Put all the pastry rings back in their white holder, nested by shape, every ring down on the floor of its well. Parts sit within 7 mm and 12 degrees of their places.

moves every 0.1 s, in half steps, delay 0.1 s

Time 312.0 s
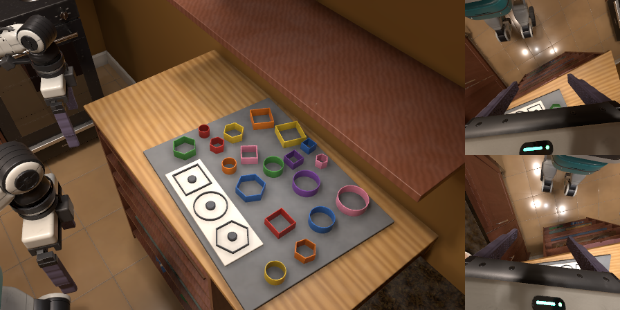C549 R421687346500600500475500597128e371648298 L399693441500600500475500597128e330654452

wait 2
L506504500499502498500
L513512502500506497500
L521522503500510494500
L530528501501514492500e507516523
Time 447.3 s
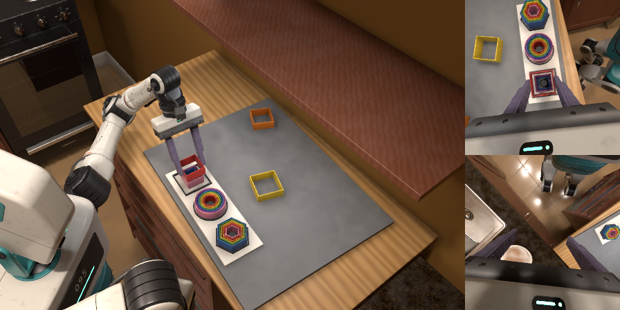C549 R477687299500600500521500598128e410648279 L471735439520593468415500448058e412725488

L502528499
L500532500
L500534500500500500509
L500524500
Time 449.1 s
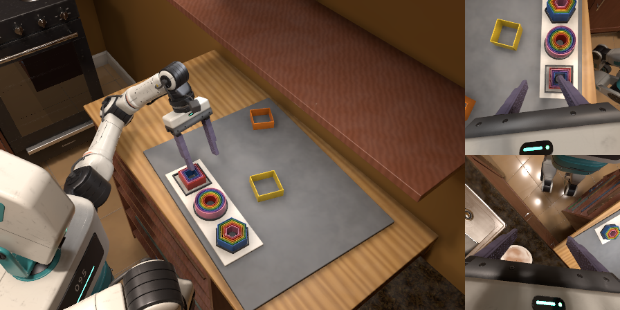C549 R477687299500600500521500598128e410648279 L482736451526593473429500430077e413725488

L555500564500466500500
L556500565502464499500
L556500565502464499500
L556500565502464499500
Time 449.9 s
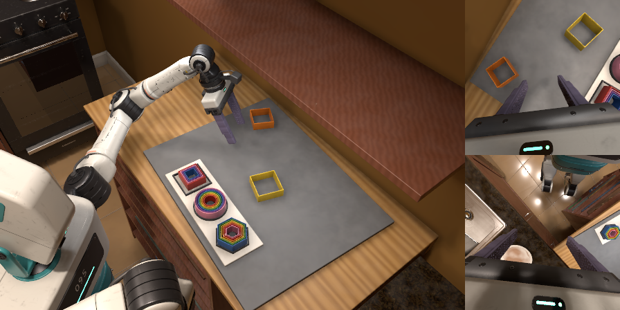C549 R477687299500600500521500598128e410648279 L505736478535593488471499404077e420719488

L556500562502464499500
L558498564502464499500
L554498562502466499500
L550500558502470499500
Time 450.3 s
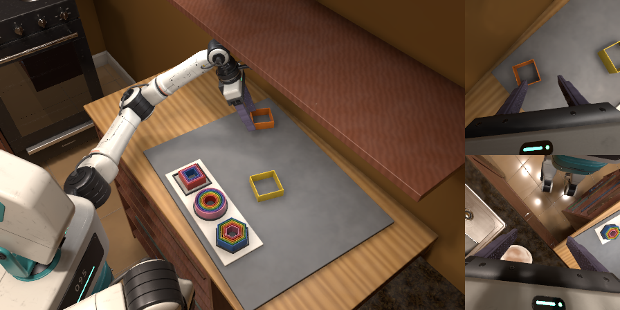C549 R477687299500600500521500598128e410648279 L519736494537593499501499400077e432715485

L540508547503476500500e531484487
L529514533503482500500e516488491
L516508518502490499500
hold
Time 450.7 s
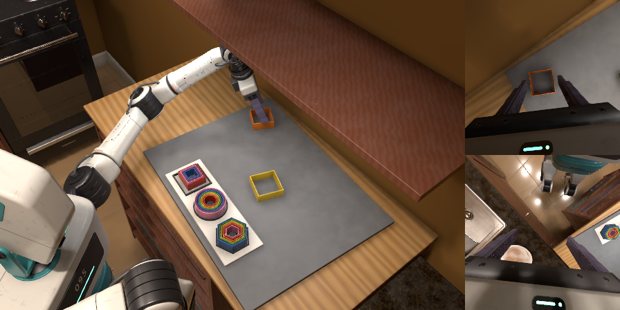C549 R477687299500600500522500598128e410648279 L525738501536593505514500401077e436712483

hold
L500500500502500499500
L500500500
hold
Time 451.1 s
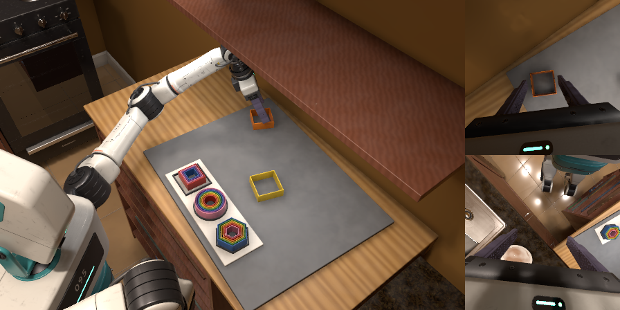C549 R477687299500600500521500598128e410648279 L525738501537593505515500401077e437712483

L500504500
L499526498
L499548498500500500487
L497538500
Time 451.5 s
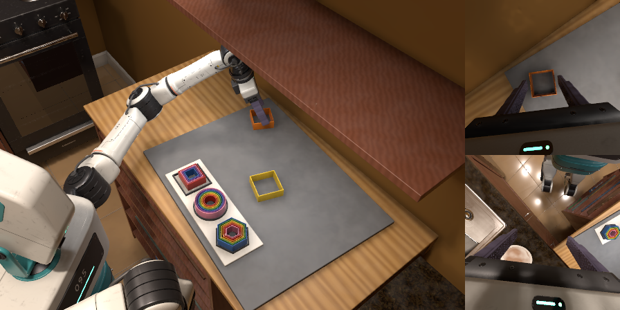C549 R477687299500600500521500598128e410648279 L525744501537593506515500401077e434714484

L499516498
L500502500
hold
hold
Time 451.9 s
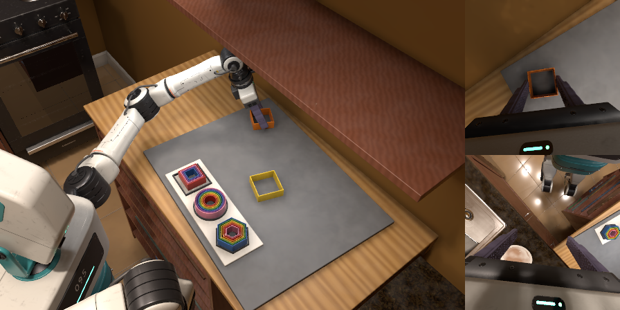C549 R477687299500600500521500598128e410648279 L525746501537593506515500401067e433715484

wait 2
L500476500
L499450498
L491440489500504500500
L482442479500512500500
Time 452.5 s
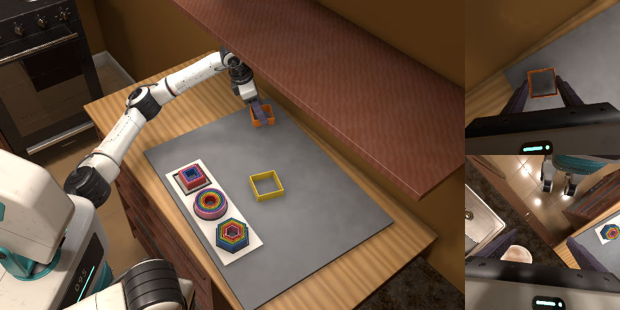C549 R477687299500600500521500598128e410648279 L525739501537593505514500401067e436712483

L467464462500520500500
L456488446500528500500
L448500439500532500500
L444502435498536501500
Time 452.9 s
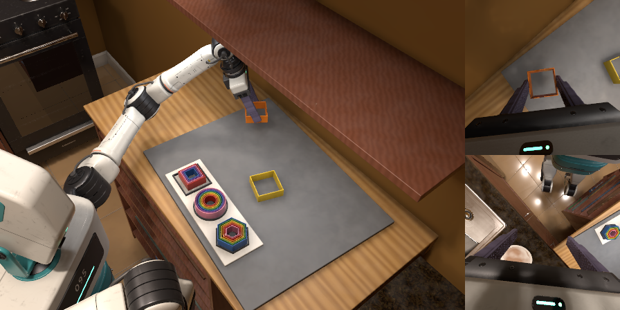C549 R477687299500600500521500598128e410648279 L517732491538593499497500400067e430715485

L443502433498536501500
L443502433498536501500
L444502432498536501500
L444502432498536501500
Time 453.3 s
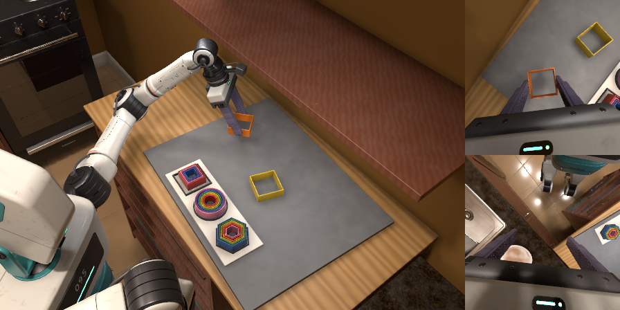C549 R477687299500600500521500598128e410648279 L504732477536593490470501404067e421718487

L444502432498536501500e479518503
Re500500497 L443502433498538501500e483518502
L443500433498538501500
L443500430498536501500
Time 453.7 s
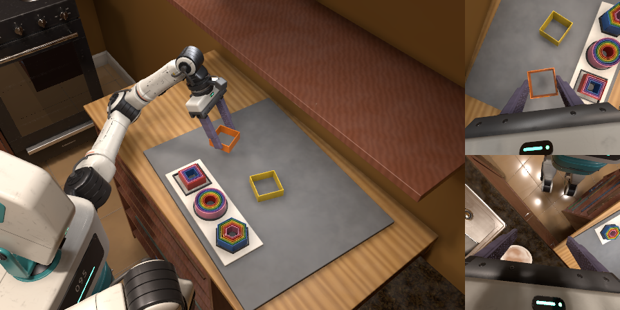C549 R477687299500600500521500598128e410648278 L492732462532593480445501416067e417722488

L443502430498536501500
L443500433497536503500
L445500436498534501500
L451502440498532501500
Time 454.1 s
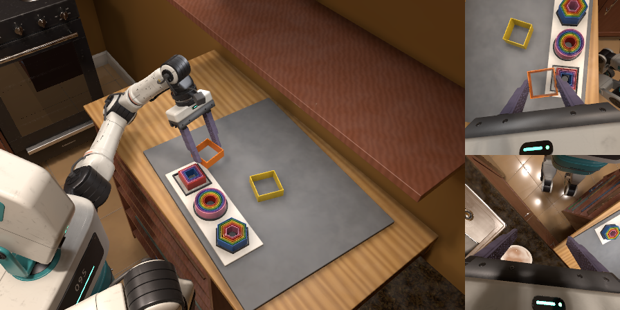C549 R477687299500600500522500598128e410648278 L481732450526593474427501431067e414723488

L460504450498526501500
L470506465498520501500
L484506482
hold
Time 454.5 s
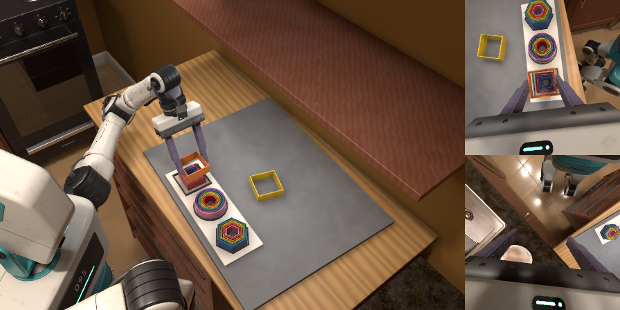C549 R477687299500600500521500598128e410648278 L471734439520593469415501448067e413724488

L500500500
L500498500498500501500
hold
L500502500
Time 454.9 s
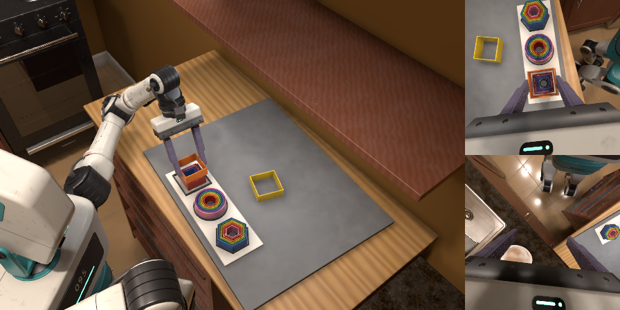C549 R477687299500600500521500598128e410648278 L471733438519593468415500448067e413724488

L501510502500502500500
L500518503e496512498
L498524501
L500528500502500499500
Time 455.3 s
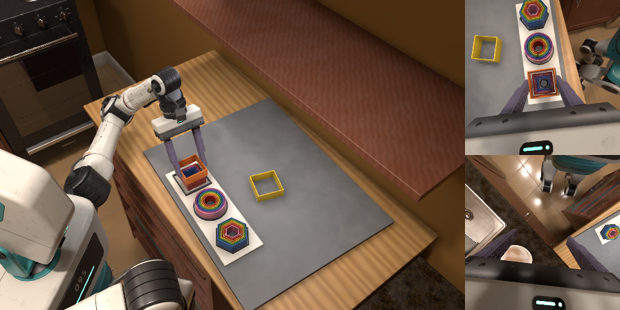C549 R477687299500600500521500598128e410648278 L471736439519593468414500449067e411726488

L500532500
L500532500500500500509
L500524500
L500510500
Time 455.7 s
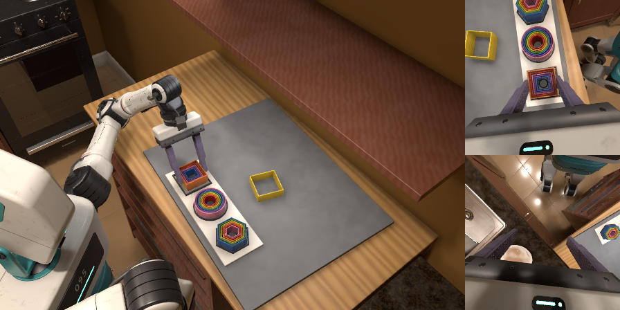C549 R477687299500600500521500598128e410648278 L471742438519593468414500449067e408728488

hold
hold
hold
hold
L500474500
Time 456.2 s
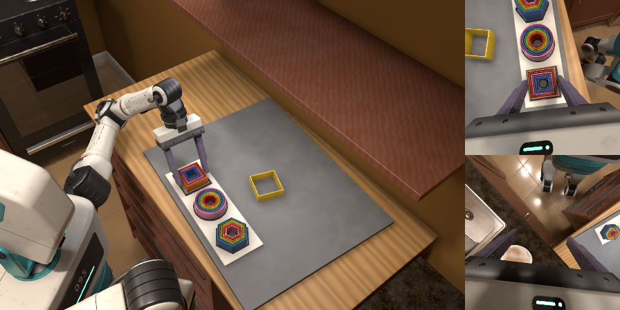C549 R477687299500600500521500598128e410648278 L471744438519593468414500449076e407728488

L503450500500500500510
L521462497500502500500
L544486493500506500500
L570498490500510500500
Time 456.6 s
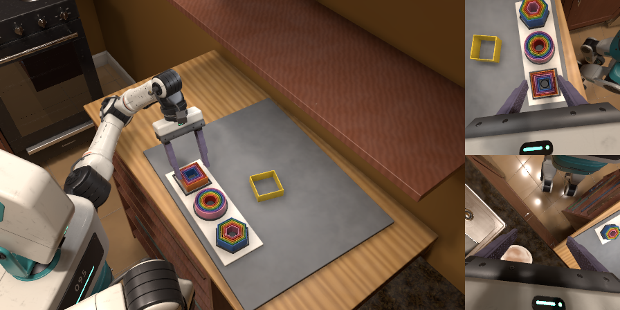C549 R477687299500600500521500598128e410648278 L474736438519593468413500450076e415723488

L587500488500512500500
L597500487500512500500
L600500485500512500500
L602500486500512497500
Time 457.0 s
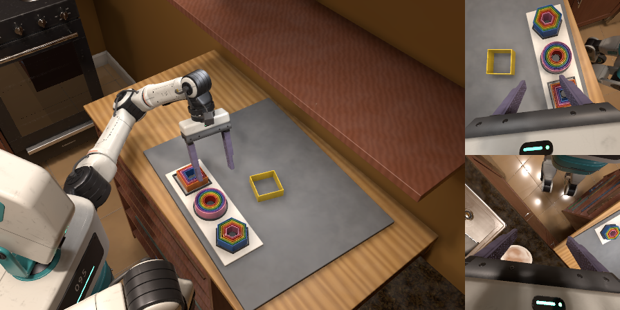C549 R477687299500600500521500598128e410648278 L494736435515593466409499458086e430715485

L602500486500512497500
L597500487500512497500e572466464
L592502487500510497500e565468462
L572506491500508497500e549478468
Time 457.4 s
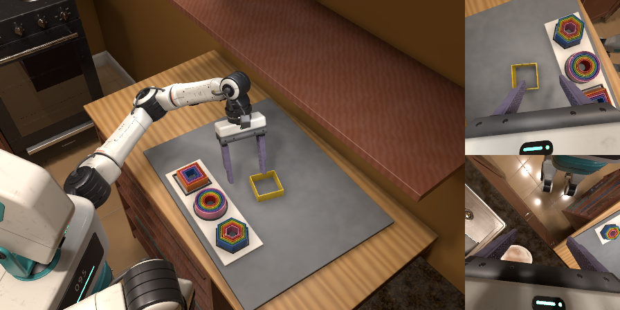C549 R477687299500600500521500598128e410648278 L515736432511593465406499467086e447708477

L550514494502506499500
L527510498
L510504499
hold
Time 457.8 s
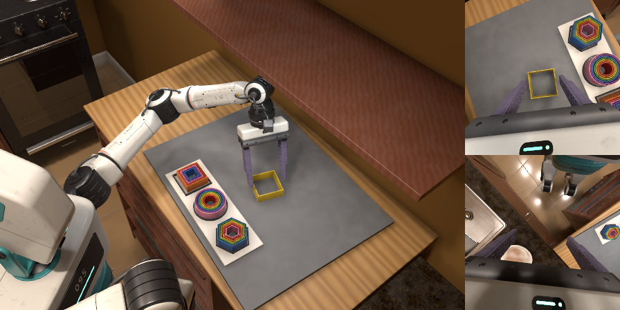C549 R477687298500600500521500598128e410648278 L525738431510593465404499471086e452706474

hold
L498526501
L498550504499500498487
L498540504
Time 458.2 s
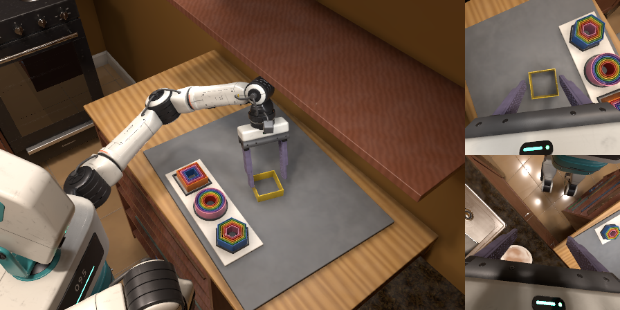C549 R477687298500600500521500598128e410648278 L524742431511593465404500471086e450708475

L500514500500500500500
L500502497
hold
hold
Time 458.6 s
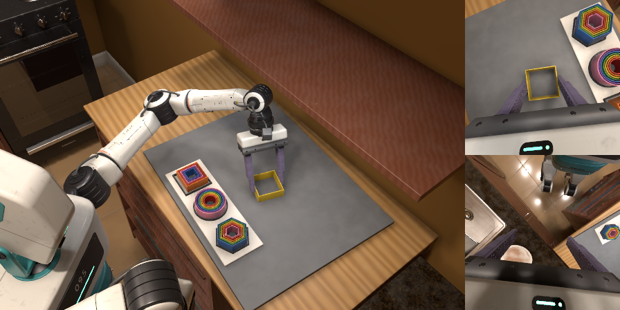C549 R477687299500600500521500598128e410648278 L524746431511593464404500471075e449709476

hold
hold
L500476500
L497452500
L484438503500498500500
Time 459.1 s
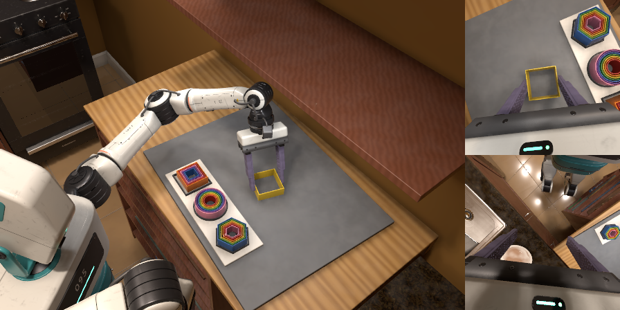C549 R477687299500600500521500598128e410648278 L524741431511593464404500471075e450707475

L466442506500494500500
L438464508500492500500
L417488511500490500500
L404498514500488500500
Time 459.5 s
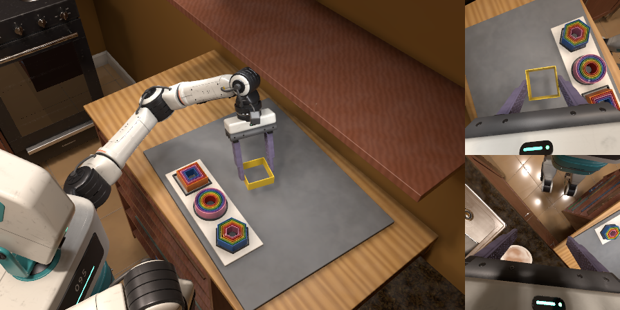C549 R477687298500600500521500598128e410648278 L514732433513593465406501466075e446707477

L397500515498486501500
L393502513500486503500
L394502512500488503500
L400500512498488501500
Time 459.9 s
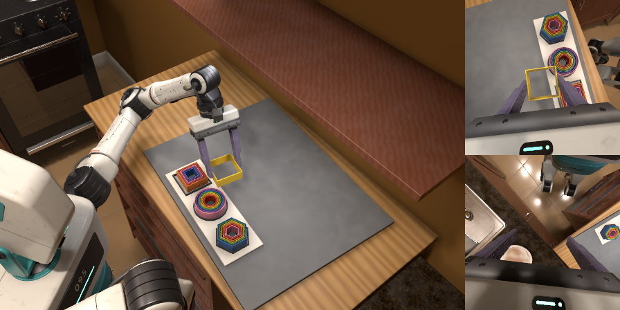C549 R477687299500600500521500598128e410648278 L492732436517593467410501456075e430715485

L405500513498488501500e440538510
L424504510500490503500e459538504
L447508506500494503500e470526502
L473506502
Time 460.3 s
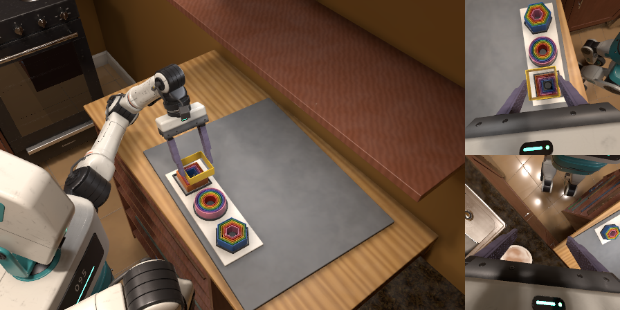C549 R477687299500600500521500598128e410648278 L472733438520593468414501448075e415724488

hold
hold
hold
L500508500500500503500
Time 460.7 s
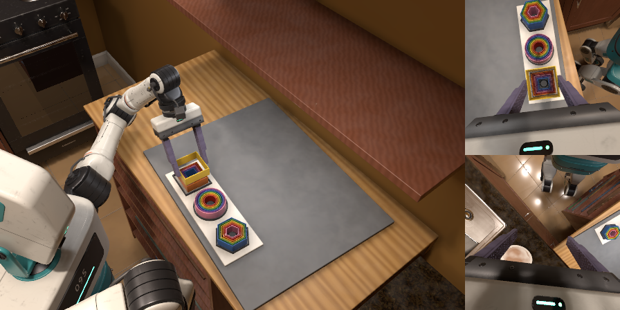C549 R477687299500600500521500598128e410648278 L471733438519593468414500448075e414725488

L498518501
L500526503
L500528500
L502532499
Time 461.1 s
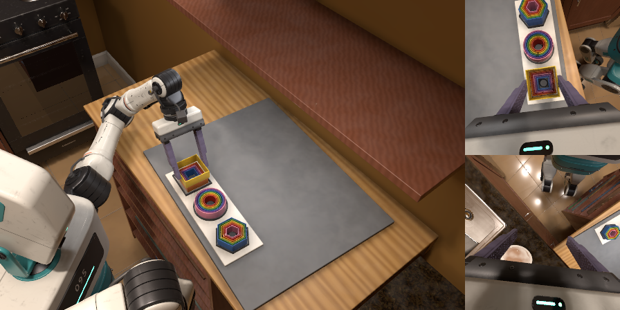C549 R477687299500600500521500598128e410648278 L471739438518593468414499448075e411726488

L500534500500500500509
L500524500
L500510500
hold
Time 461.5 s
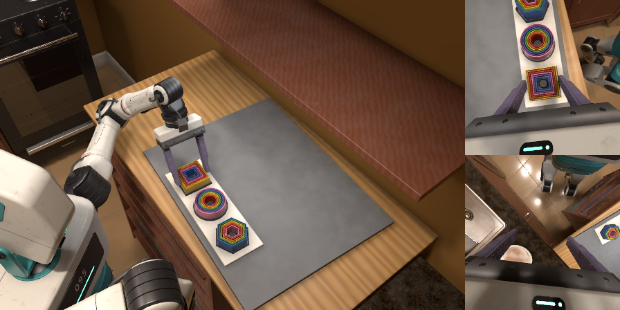C549 R477687299500600500521500598128e410648278 L471744438518593468414499448084e408728488

hold
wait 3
L500470500
L497444503500500500540
L486448512500500500540
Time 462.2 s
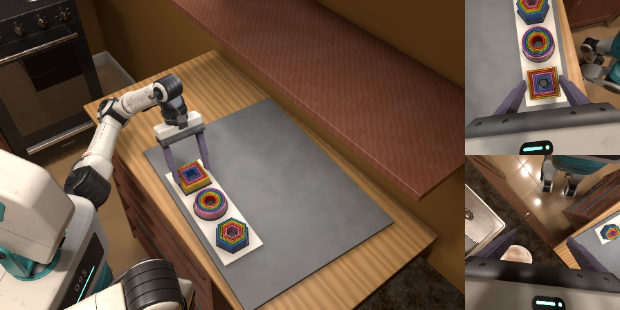C549 R477687299500600500521500598128e410648278 L471737439518593468414499448084e411726488

L474464525500500500540e489490502
L468470533500500500540e459478504
L465470536500500500540e443464501
Re497494497 L462468535500500500529e439460497
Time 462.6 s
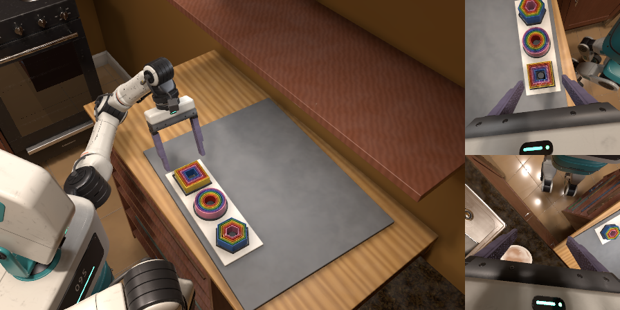C549 R477687299500600500521500598128e410648279 L465731444519593468414499448109e407723489

Re499500498 L460464540e433454492
L451454550e418442484
L444448554e413434475
L453456543e428440472
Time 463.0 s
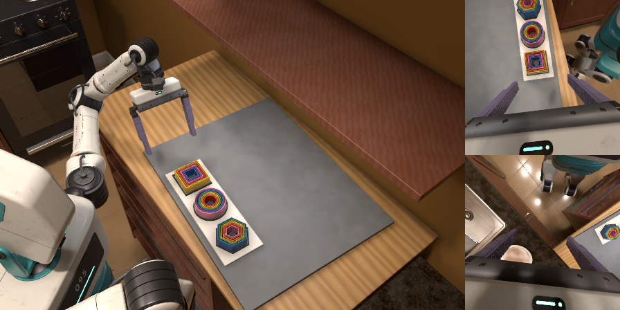C549 R477687299500600500521500598128e410648278 L454720456519593468414499448127e387709485

L469472529e451456476
L486488515e478476487
hold
hold
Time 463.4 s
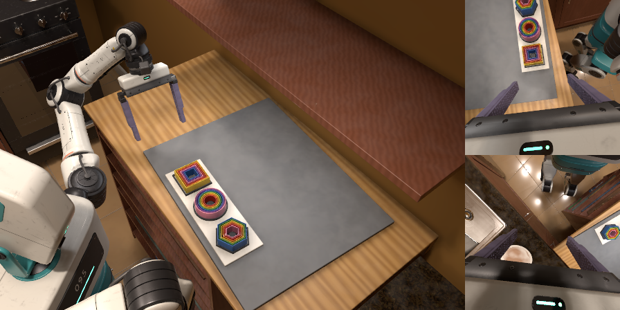C549 R477687299500600500521500598128e410648278 L449716460519593468414499448127e380703482

hold
hold
hold
hold
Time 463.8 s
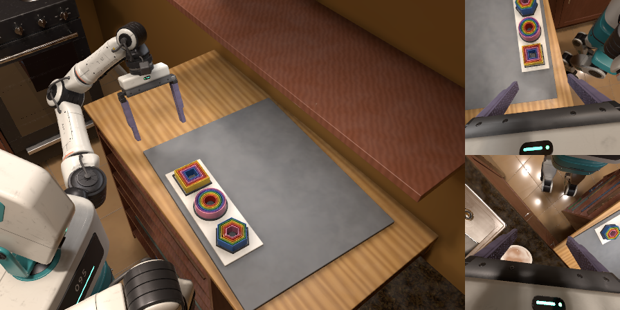C549 R477687299500600500521500598128e410648278 L449716460519593468414499448127e380703482

hold
hold
hold
hold
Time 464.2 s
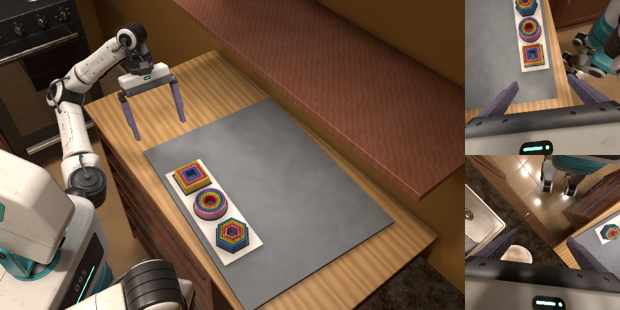C549 R477687299500600500521500598128e410648278 L449716460519593468414499448127e380703482

done
